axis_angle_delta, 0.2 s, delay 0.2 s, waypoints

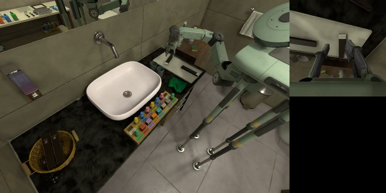R 729 29 150, 9 -21 -97, 91 41 0, 49. Base. Camera 38 905 864, 46 -42 -78, -60 -80 7

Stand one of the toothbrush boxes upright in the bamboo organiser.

position: 3.2 -3.3 -1.9; rotation: -0.67 -0.49 0.56 2.0
base: 0.0 0.0 0.0
